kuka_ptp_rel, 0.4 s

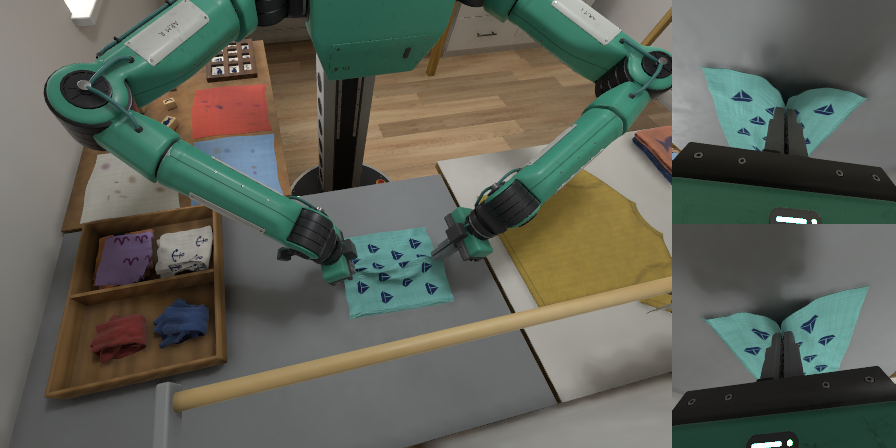R joints 86 46 -113 103 -83 44 -37, 555 -164 50, 2 42 -91, -100 5 0, 2. L joints 77 33 -101 96 -89 52 -33, 567 51 49, -2 -42 -91, 100 -4 -1, 2. Torso joints 650. Base. Camera 826 -283 719, -50 15 -85, 24 97 3

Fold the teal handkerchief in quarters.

R: PTP_REL {A1 2.63, A2 1.15, A3 1.50, A4 1.92, A5 1.67, A6 3.07, A7 0.14}
R: GRIP(1.2)
L: PTP_REL {A1 2.56, A2 1.07, A3 1.47, A4 2.40, A5 1.47, A6 2.60, A7 1.31}
L: GRIP(2.5)
